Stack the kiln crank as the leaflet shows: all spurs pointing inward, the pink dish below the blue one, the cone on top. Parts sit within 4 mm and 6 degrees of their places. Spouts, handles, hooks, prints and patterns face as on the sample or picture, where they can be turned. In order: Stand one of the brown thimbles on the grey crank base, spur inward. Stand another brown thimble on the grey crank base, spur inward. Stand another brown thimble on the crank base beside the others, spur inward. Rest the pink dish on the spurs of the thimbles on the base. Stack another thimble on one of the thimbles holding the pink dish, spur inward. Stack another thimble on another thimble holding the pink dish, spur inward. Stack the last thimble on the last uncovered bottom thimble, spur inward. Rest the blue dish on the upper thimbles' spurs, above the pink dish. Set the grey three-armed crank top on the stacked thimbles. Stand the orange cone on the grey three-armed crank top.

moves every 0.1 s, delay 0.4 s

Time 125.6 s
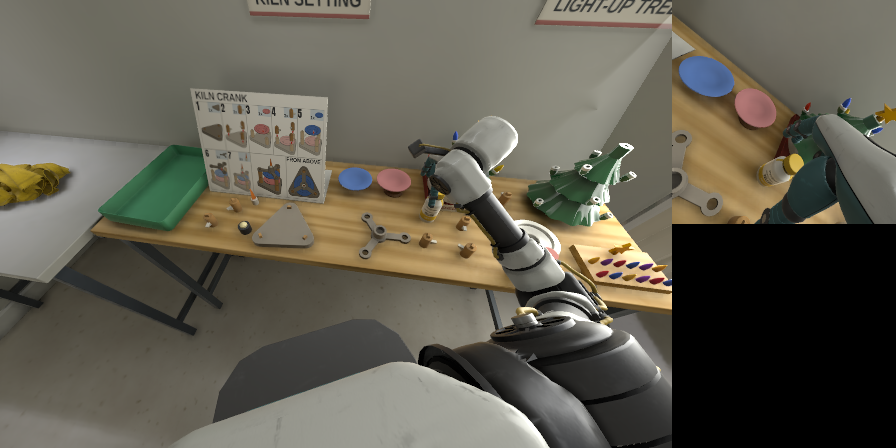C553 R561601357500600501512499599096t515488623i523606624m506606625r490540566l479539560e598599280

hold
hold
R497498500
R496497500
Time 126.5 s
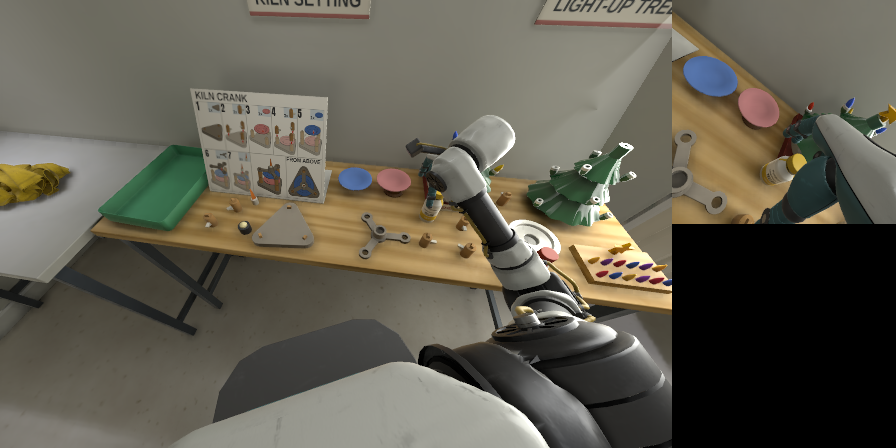C553 R560601357500600500512500599096t515488623i523606624m506606625r490540566l479539560e594602281

R506502501500506500500t500512501i500485501m500488500
R513504503499511500500t500514501i501487500m500488500
R518506505499515501500t500512500i501489500m500488500
R522507505499518501500t500512500i500488500m500488500
R524507505499519500500t500512500i500494500m500488500
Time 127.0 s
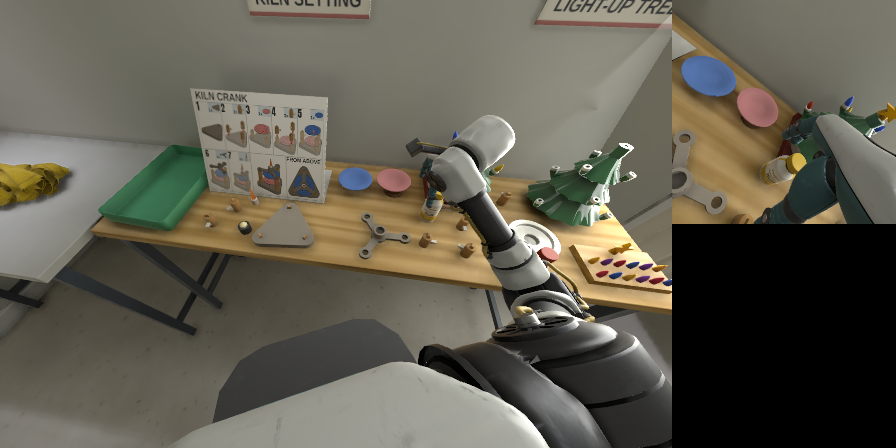C553 R561601357500600500514500599091t515493624i523598626m506601625r490540566l479539560e594602281

R524507504499519500500t500505500i500495500m500495500
R523507504500519500500t500503500i500497500m500495500
R524507503500519500500t500499500i500499500m500499500
R524507502500519500500t500507499i500497499m500495499r500500499l500500499
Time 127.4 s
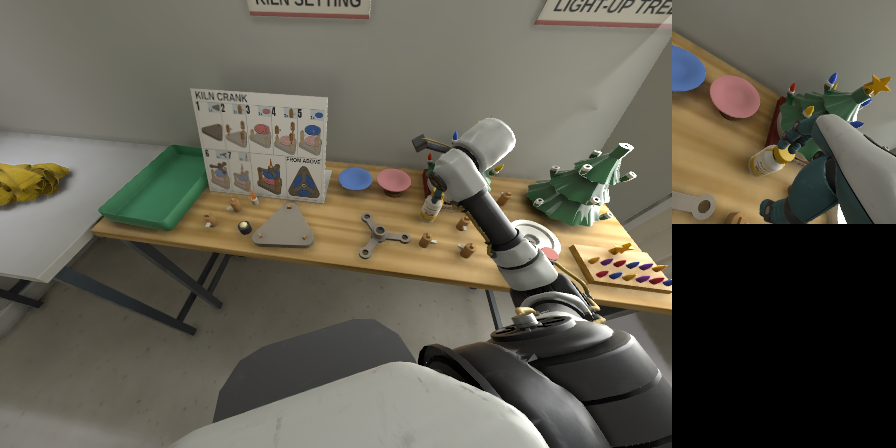C553 R569605359498600498535502594060t515509624i524582625m506585625r490540566l479539560e597601280

R525507502500519499500t500502500i500499500m500498500r500501500l501500500
R525507502500519499500t500507500i500496500m500496500r500500499l500500499
R524507501500519499500t500499500i500501500m500501500r500500501l500500501
R524507501500519499500i500501500
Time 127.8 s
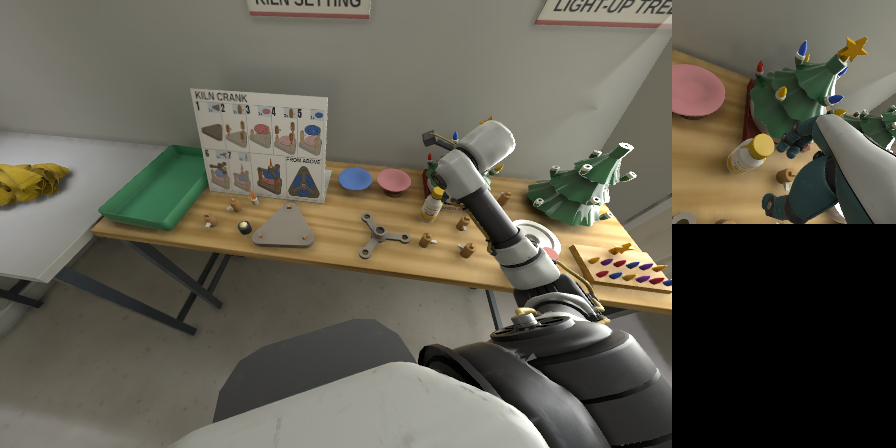C553 R579608361497600498559503581051t515513624i524579625m506580625r490540566l479539560e598600279

R524507500500519499500
R524507500500519499500
R525508499500519498500r500500499l500500499
R523512499501518498500
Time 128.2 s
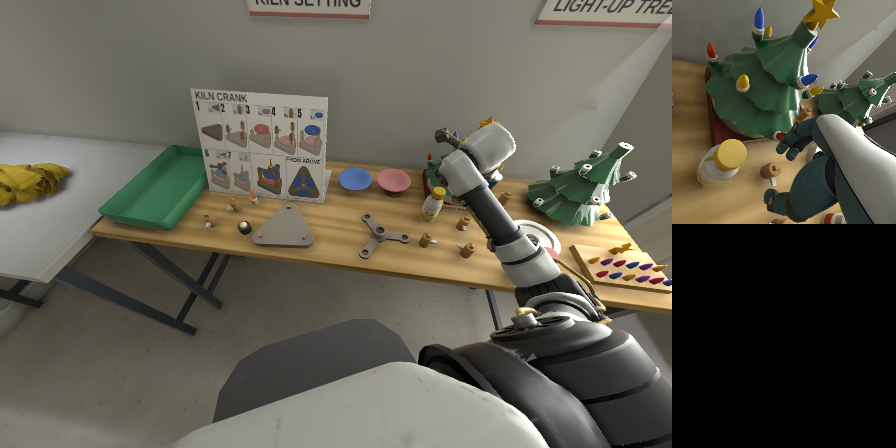C553 R590612361498600499578503562045t515518624i524577625m506577625r490540566l479539560e598600279

R518524499501514498500
R511535499500509499500
R504532499
R500523499
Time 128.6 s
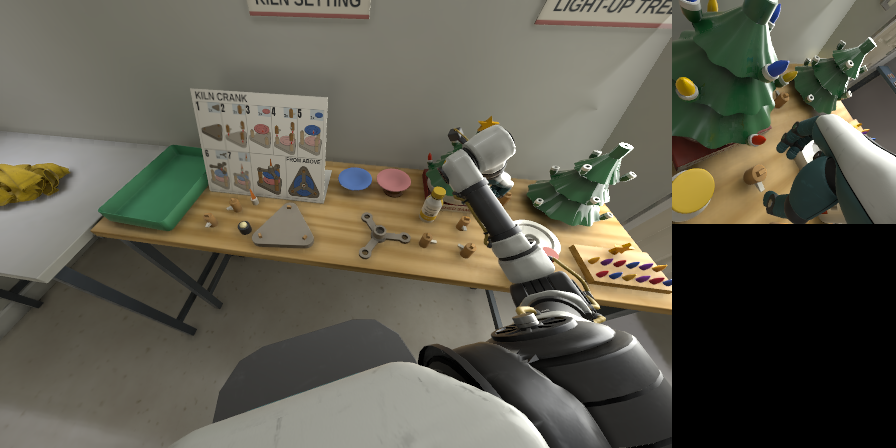C553 R601616362499600499592502539047t515516624i524578625m506578625r490540566l478539560e597600280

R498510499
R498503499
hold
hold
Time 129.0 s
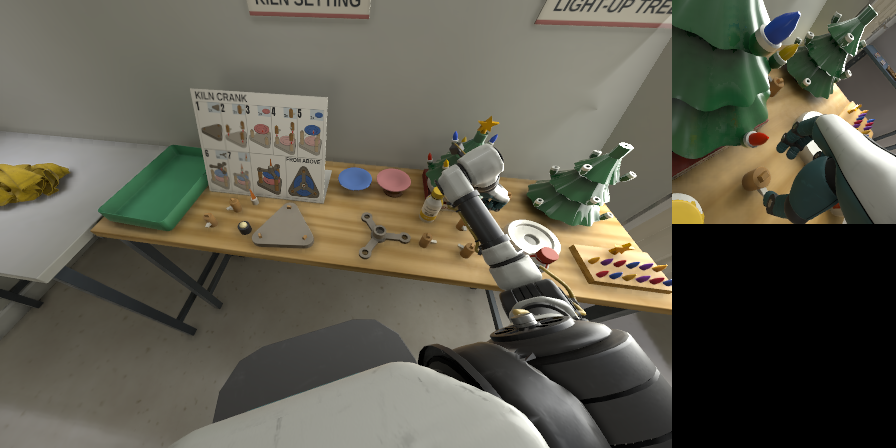C553 R605628362499600500596501528047t515516624i524578625m506578625r490540566l478539559e593605279

hold
hold
R500498500
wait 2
R499498499
hold
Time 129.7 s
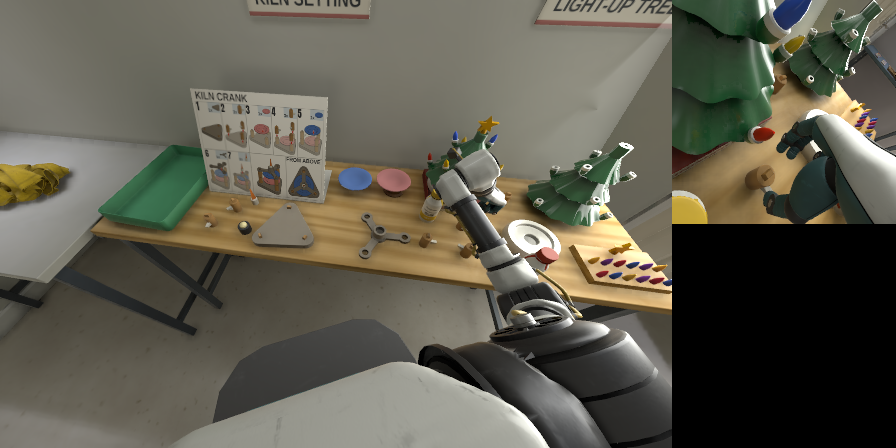C553 R605630361500600500596500529047t515516624i524578625m506578625r490540566l478539559e592606278

hold
R499506499t500502500i500499500m500499500
R499513499t500508500i500496500m500497500r500500499l501500499
R499519499t500502500i500499500m500499500r499500500l501500500
R500519500t500507499i500496499m500496499r500500499l500500499
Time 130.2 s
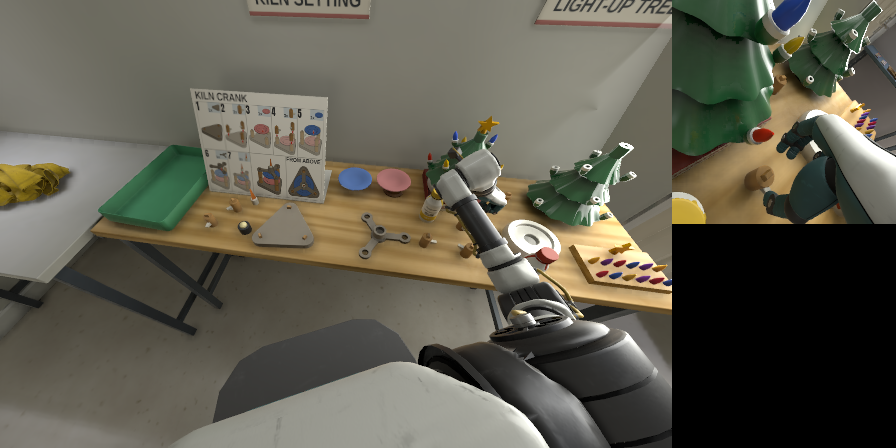C553 R605630362500600500596500529047t515516624i524578625m506578625r490540566l478539559e593606278

R499518500t500503500i500496500m500496500r500500501l500500501
R499514499t500509500i500489500m500489500
R499507499t500501500i500500501m500500501
Rt501510498i499496499m500496499r500501498l500500498
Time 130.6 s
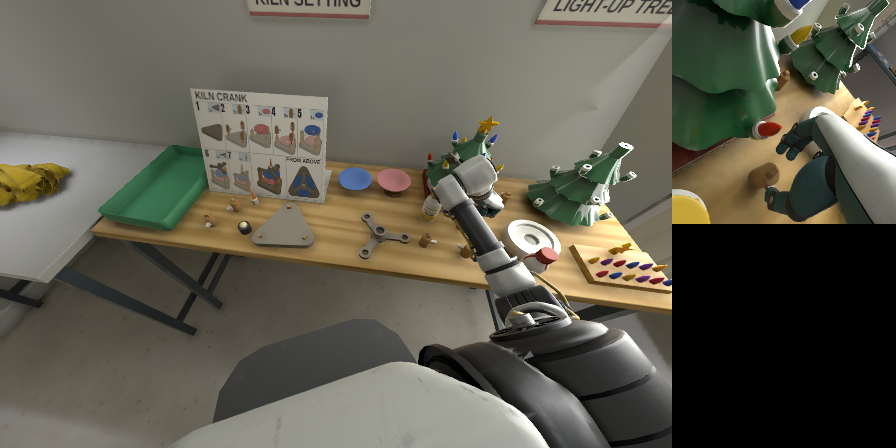C553 R605635361500600500596501529041t515520624i524576625m506577625r490540565l479539559e591608276

Rt500502500i500496500m500496500r500501500l501500500
Ri500495500m500496500l500500501
Ri500499500m500501500r500500501l500500501
R499497499t501511498i499498499m500499499r500500498l500500498
